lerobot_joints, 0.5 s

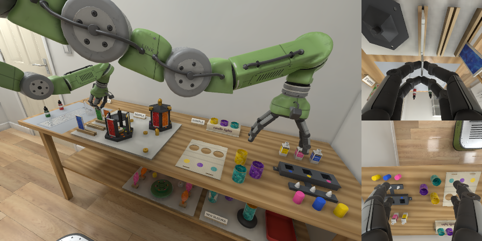R joints 58 66 -12 50 131 133 -16, 413 -719 232, 0 0 -100, 0 100 0, 126, tips 18 -74 147, 18 74 147, -18 74 147, -18 -74 147. L joints -11 19 24 59 105 134 135, 574 206 120, 0 42 -91, -100 0 0, 0, tips 18 8 146, 18 -6 146, -18 -6 145, -18 4 145. Torso joints 790. Base. Camera -96 -588 499, 84 31 -44, 37 -93 4
{"right_j1.pos": 57.6, "right_j2.pos": 66.3, "right_j3.pos": -11.5, "right_j4.pos": 50.3, "right_j5.pos": 131.1, "right_j6.pos": 132.9, "right_j7.pos": -16.5, "right_grip.pos": 100, "right_thumb_x.pos": 18.4, "right_thumb_y.pos": -73.8, "right_thumb_z.pos": 146.7, "right_index_x.pos": 18.4, "right_index_y.pos": 73.6, "right_index_z.pos": 146.7, "right_middle_x.pos": -18.4, "right_middle_y.pos": 73.6, "right_middle_z.pos": 146.7, "right_ring_x.pos": -18.4, "right_ring_y.pos": -73.6, "right_ring_z.pos": 146.7, "left_j1.pos": -11.0, "left_j2.pos": 18.8, "left_j3.pos": 24.2, "left_j4.pos": 59.4, "left_j5.pos": 104.6, "left_j6.pos": 134.3, "left_j7.pos": 135.0, "left_grip.pos": 0, "left_thumb_x.pos": 18.3, "left_thumb_y.pos": 7.5, "left_thumb_z.pos": 145.9, "left_index_x.pos": 18.4, "left_index_y.pos": -6.1, "left_index_z.pos": 146.3, "left_middle_x.pos": -18.4, "left_middle_y.pos": -5.7, "left_middle_z.pos": 145.4, "left_ring_x.pos": -18.4, "left_ring_y.pos": 4.1, "left_ring_z.pos": 145.2, "t1.pos": 790.3, "forward.pos": 0.0, "left.pos": 0.0, "turn_left.pos": 0.0}

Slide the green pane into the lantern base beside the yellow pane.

{"right_j1.pos": 57.6, "right_j2.pos": 66.5, "right_j3.pos": -11.6, "right_j4.pos": 49.9, "right_j5.pos": 131.4, "right_j6.pos": 132.5, "right_j7.pos": -16.2, "right_grip.pos": 100, "right_thumb_x.pos": 18.4, "right_thumb_y.pos": -73.8, "right_thumb_z.pos": 146.7, "right_index_x.pos": 18.4, "right_index_y.pos": 73.6, "right_index_z.pos": 146.7, "right_middle_x.pos": -18.4, "right_middle_y.pos": 73.6, "right_middle_z.pos": 146.7, "right_ring_x.pos": -18.4, "right_ring_y.pos": -73.6, "right_ring_z.pos": 146.7, "left_j1.pos": -13.0, "left_j2.pos": 23.9, "left_j3.pos": 30.2, "left_j4.pos": 53.4, "left_j5.pos": 96.0, "left_j6.pos": 145.1, "left_j7.pos": 126.6, "left_grip.pos": 0, "left_thumb_x.pos": 18.3, "left_thumb_y.pos": -13.5, "left_thumb_z.pos": 133.6, "left_index_x.pos": 18.4, "left_index_y.pos": 24.5, "left_index_z.pos": 126.2, "left_middle_x.pos": -18.4, "left_middle_y.pos": 22.5, "left_middle_z.pos": 127.2, "left_ring_x.pos": -18.4, "left_ring_y.pos": -24.2, "left_ring_z.pos": 126.4, "t1.pos": 790.3, "forward.pos": 0.0, "left.pos": -0.1, "turn_left.pos": 0.0}
